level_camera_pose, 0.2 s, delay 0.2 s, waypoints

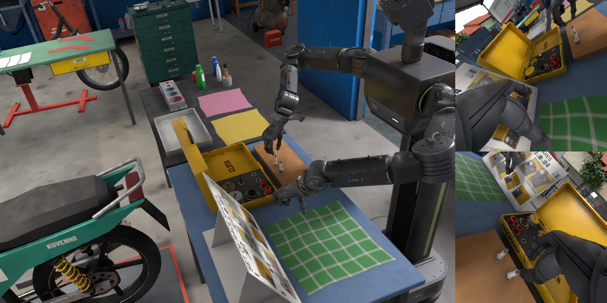R 87 883 1245, -1 100 0, -75 0 -66, 24, tips 13 21 105, 20 58 105, 5 57 105, -8 34 56, -18 33 50. L 105 867 900, -2 100 1, 81 2 -59, 81, tips 13 9 104, 20 -88 105, 6 -88 105, -8 -34 56, -18 -33 51. Base. Camera 993, -7 57 82, 99 12 0
R522721561499600500425500434024t500500500i500500500m500500500r500500500l500500500 L526717475498600501581502441081t500500500i500500500m500500500r500500500l500500500 B500500500

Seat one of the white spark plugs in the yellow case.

R523722564500600500425500434024t500499500l501500500 L526717475497600501581503441081t500499500i500501500l501500501
